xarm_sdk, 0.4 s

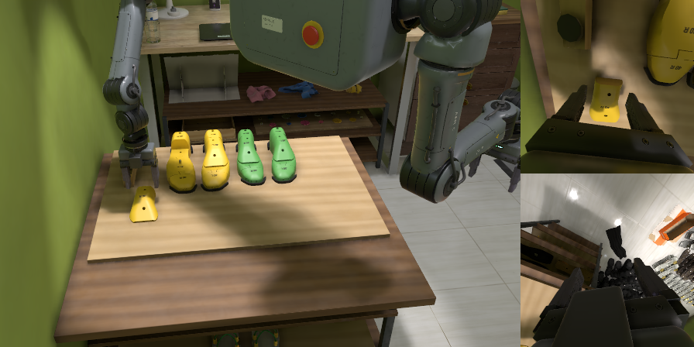R 425 -277 162, 0 0 -100, 0 -100 0, 94. L -141 497 76, 0 0 -100, 72 -70 0, 70. Base. Camera -768 -568 892, 61 57 -55, 68 -73 -1
right.set_servo_cartesian([424.7, -276.6, 162.2, 180.0, 0.0, 0.0])
right.set_gripper_position(850)
left.set_servo_cartesian([-140.8, 497.1, 75.5, -179.9, 0.3, 45.7])
left.set_gripper_position(635)
base.move(0.0, 0.0, 0.0)

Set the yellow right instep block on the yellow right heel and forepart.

left.set_servo_cartesian([-141.7, 494.9, 36.6, -179.9, 0.2, 46.2])
base.move(0.0, -0.1, 0.0)
